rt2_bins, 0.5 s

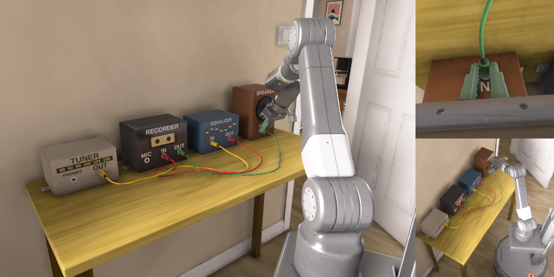R 367 -597 51, 45 -24 -86, 48 88 1, 13. Camera 75 656 446, 39 -86 -33, -91 -41 1

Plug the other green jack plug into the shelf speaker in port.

0 121 133 127 128 128 128 254
